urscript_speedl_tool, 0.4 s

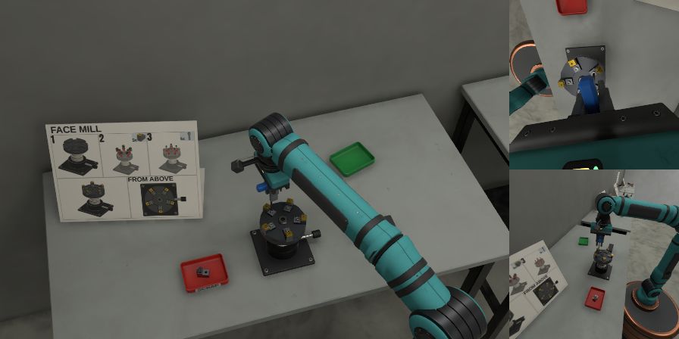R 23 1262 931, 1 100 0, -42 0 91, 15. Camera 2374, -1 78 62, 100 2 0

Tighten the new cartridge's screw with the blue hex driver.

speedl(in_tool([0.002, 0.001, 0.001, 0.01, 0.00, -2.02]), a=5)
rq_move(255)
